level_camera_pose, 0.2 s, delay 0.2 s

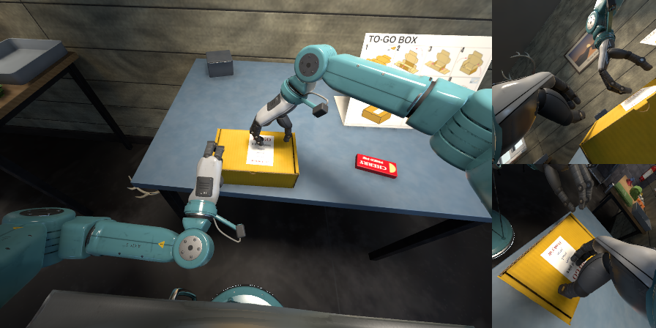R 79 411 386, 21 98 -1, -98 21 7, 56, tips 15 11 124, 21 83 125, 4 83 125. L -68 388 308, 6 44 90, -3 90 -44, 15, tips 16 -32 125, 21 -62 125, 4 -62 125. Base. Head 4 54. Camera 1324, 0 81 59, 100 0 0
R520603347521598499402521507056t500500500i500500500m500500500 L483597327506544590497590456015t500500500i500500500m500500500 B500500500 E500500

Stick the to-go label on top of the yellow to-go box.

R520606346521598499402521507056i500499500 L464586336506544590498590456015 E501500
